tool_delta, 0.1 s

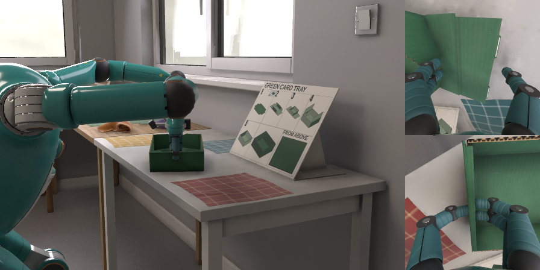R -85 326 1446, -1 99 13, -5 -13 99, 4, tips 0 -12 128, 12 10 130, -12 9 130. L -97 320 1760, 2 96 -28, -4 28 96, 111, tips 0 65 146, 12 -64 147, -12 -64 146. Base. Camera 365, 0 17 99, 100 1 0

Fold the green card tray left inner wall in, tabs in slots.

R500499503499500499496t500512494i500487492m500488493 L500495502500500500501t500500499i500500499m500500500 B500500500
